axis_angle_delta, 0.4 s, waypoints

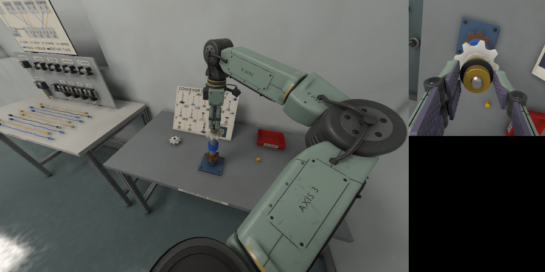R 708 -82 286, 0 0 -100, 99 -14 0, 40. Base. Camera 241 -6 603, 76 -5 -65, -7 -100 0

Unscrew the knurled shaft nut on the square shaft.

position: 0.0 0.0 0.1; rotation: -0.01 0.00 -1.00 17.4; gripper: 2.0
base: 0.0 0.0 0.0
